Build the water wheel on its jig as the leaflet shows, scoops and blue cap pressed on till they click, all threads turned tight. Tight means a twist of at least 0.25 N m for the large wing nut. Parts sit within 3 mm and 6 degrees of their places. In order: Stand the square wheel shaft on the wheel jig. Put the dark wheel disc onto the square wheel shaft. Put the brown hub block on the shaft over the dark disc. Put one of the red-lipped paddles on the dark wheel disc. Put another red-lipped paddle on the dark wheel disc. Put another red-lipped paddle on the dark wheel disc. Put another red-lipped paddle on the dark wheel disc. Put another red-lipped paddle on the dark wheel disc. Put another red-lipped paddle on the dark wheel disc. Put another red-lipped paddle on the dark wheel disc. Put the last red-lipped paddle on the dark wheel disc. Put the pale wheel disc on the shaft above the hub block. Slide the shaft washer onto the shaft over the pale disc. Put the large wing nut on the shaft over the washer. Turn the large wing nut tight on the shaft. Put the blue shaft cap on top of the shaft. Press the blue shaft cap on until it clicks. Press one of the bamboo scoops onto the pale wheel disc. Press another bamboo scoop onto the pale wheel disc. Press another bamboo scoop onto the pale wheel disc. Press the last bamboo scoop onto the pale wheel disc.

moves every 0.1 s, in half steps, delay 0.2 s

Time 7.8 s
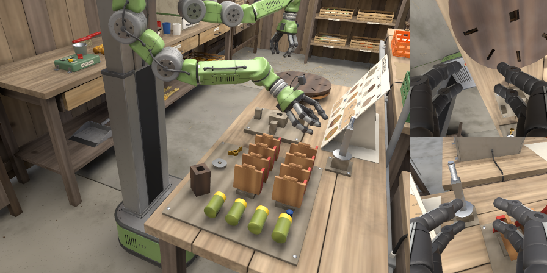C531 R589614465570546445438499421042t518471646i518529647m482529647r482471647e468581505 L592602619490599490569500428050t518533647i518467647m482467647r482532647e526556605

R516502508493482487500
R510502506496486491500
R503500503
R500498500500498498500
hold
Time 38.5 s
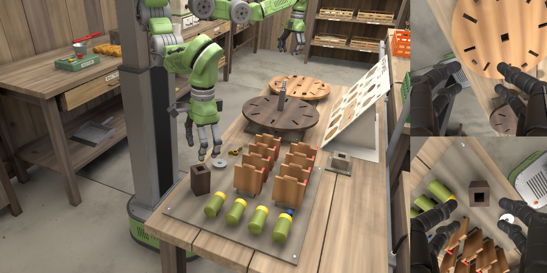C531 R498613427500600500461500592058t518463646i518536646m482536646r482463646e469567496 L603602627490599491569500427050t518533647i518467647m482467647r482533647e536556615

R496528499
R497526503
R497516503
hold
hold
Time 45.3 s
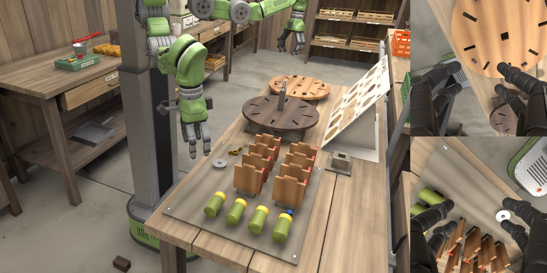C531 R491615431508600502477500597067t518458646i518541647m482542647r482458646e465570502 L603601626490599491569500427050t518533647i518467647m482467647r482533647e536556615

R394518478499532496500
R392518486499530496500
R393518492499530496500
R393518501499530494500
R393520509499530496500
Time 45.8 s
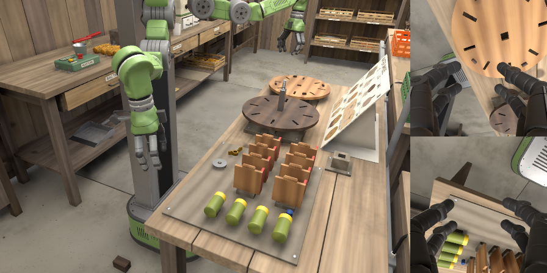C531 R463620425513599499506500600067t518458646i518541647m482542647r482458646e459572500 L603601626490599491569500427050t518533647i518467647m482467647r482533647e536556615

R395522518499530496500
R397520526497530497500
R405520533497528497500
R416518536499526496500
R440514533500520498500
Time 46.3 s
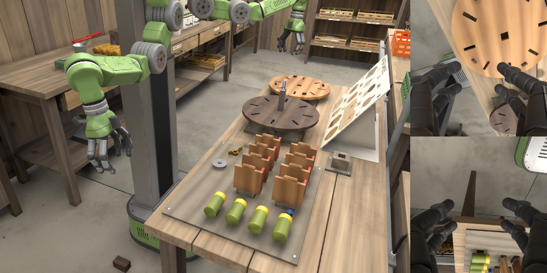C531 R435625428518598494534500594067t518458646i518541647m482542647r482458646e453574502 L603601626490599491569500427050t518533647i518467647m482467647r482533647e536556615

R460510524500514500500
R480506513
R493502506500502500500
hold
hold
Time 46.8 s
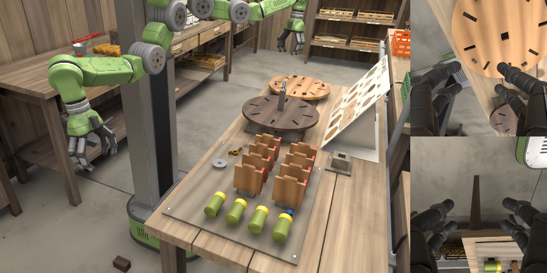C531 R423628434519598491546500589067t518458646i518541647m482542647r482458646e451576505 L603601626490599491569500427050t518533647i518467647m482467647r482533647e536556615

hold
hold
B498502500
B492507500
B484513500
B476520500
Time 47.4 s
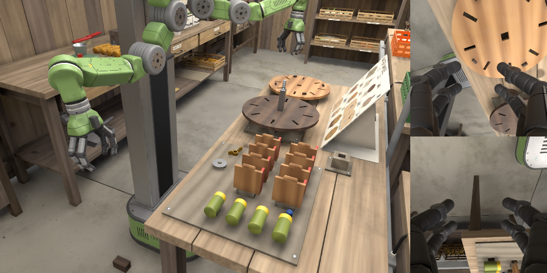C531 R423629435519598491546500589067t518458646i518541647m482542647r482458646e451576506 L602601627490599491569500427050t518533647i518467647m482467647r482533647e536556615

B468527501
R496494509 B461534501
B456538501
B452541501
B450542501
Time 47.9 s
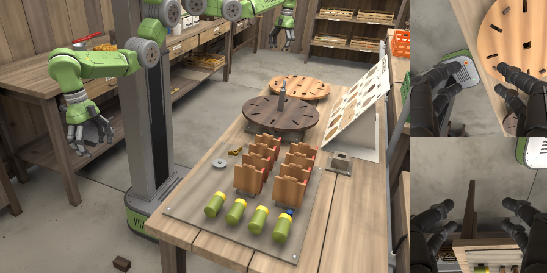C531 R414628454519598491546500589067t518458646i518541647m482542647r482458646e444576523 L594601647490599491569500428050t518533647i518467647m482467647r482533647e528556632

B449543501
B450542500
B452540500
B455538501
B460534501
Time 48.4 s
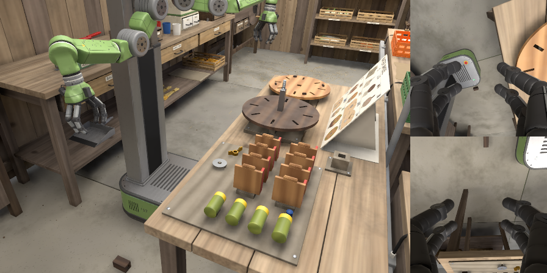C531 R400628487519598491546500589067t518458646i518541647m482542647r482458646e430576555 L579601680490599491569500428050t518533647i518467647m482467647r482533647e514556665

B466529501
B473523500
B481516500
B490508500
hold
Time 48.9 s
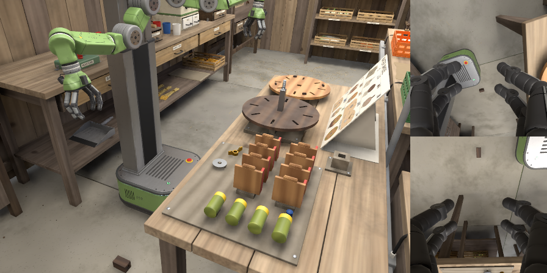C531 R390628512519598490546500589067t518458646i518541647m482542647r482458646e418576582 L568601705490599490569500428050t518533647i518467647m482467647r482533647e502556692

hold
hold
hold
hold
hold
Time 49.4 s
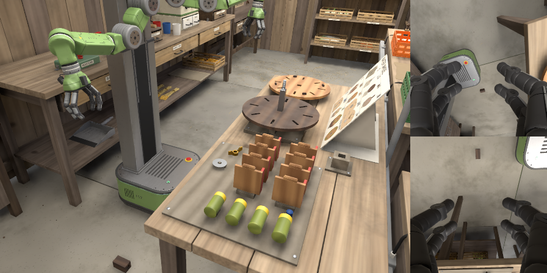C531 R390629511519598491546500589067t518458646i518541647m482542647r482458646e418576582 L569601704490599491569500428050t518533647i518467647m482467647r482533647e502556693

hold
hold
hold
hold
R500502500 L498502500
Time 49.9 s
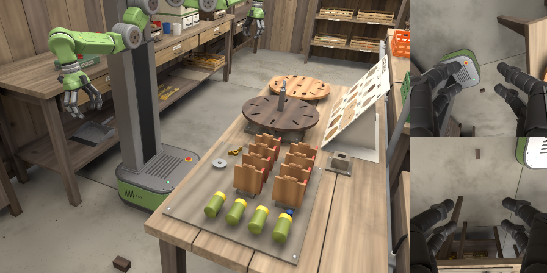C531 R390628511519598491546500589067t518458646i518541647m482542647r482458646e418576582 L568601705490599491569500428050t518533647i518467647m482467647r482533647e502556693

R499508502e500508500 L499508502e500508500
R499514502e500516500 L499514502e500516500
R498520500e500524500 L499520502e500522500
R498526500e500528500 L498526500e500528500
R498534500e500534500 L498534500e500534500
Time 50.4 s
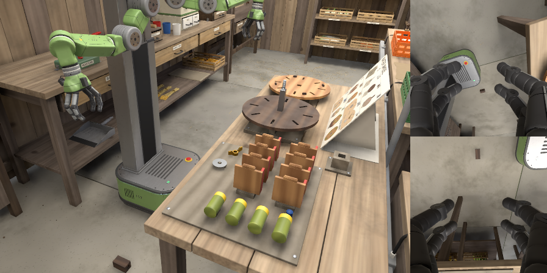C531 R390631511519598491546500589067t518458646i518541647m482542647r482458646e418578582 L568604705490599491569500428050t518533647i518467647m482467647r482533647e502558693

R498540500e500538500 L500540500e500540500
R498546500e500542500 L500544500e500544500
R500550500e500546500 L498548500e500548500
R500550502e500548502 L498550500e498550500
R498544500e500546500 L498546500e500546500
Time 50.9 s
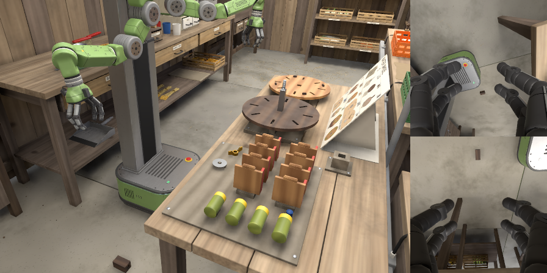C531 R390642511519598491546500589067t518458646i518541647m482542647r482458646e418587582 L569615705490599491569500428050t518533647i518467647m482467647r482533647e502567693

R498542500e500544500 L498544500e500544500
R498544500e500544500 L498546500e500546500
R498544500e500544500 L499544502e500544500
R498542500e500544500 L499542502e500542500
R498542500e500544500 L498542500e500544500
